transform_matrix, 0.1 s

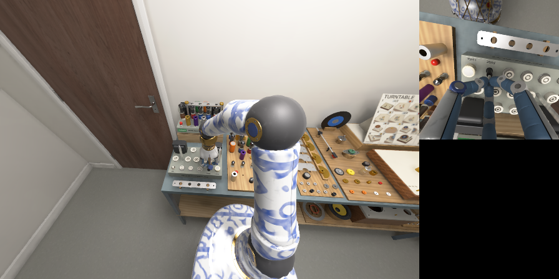R 416 181 981, 0 0 -100, 37 93 0, 1, tips 0 -9 146, 8 4 146, -6 4 146. Base. Head 3 48. Camera 19 155 1613, 67 4 -74, 5 -100 0
matrix: -0.930 0.369 0.002 0.416 0.369 0.930 -0.003 0.181 -0.003 -0.002 -1.000 0.981; gripper: 0.001; thumb: 0.000 -0.009 0.146; index: 0.008 0.004 0.146; middle: -0.006 0.004 0.146
base: 0.000 0.000 0.000
head: 0.055 0.837

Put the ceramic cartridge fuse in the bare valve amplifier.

matrix: -0.930 0.368 0.002 0.416 0.368 0.930 -0.002 0.181 -0.003 -0.001 -1.000 0.981; gripper: 0.000; thumb: 0.000 -0.002 0.143; index: 0.000 -0.001 0.141; middle: 0.003 -0.001 0.141
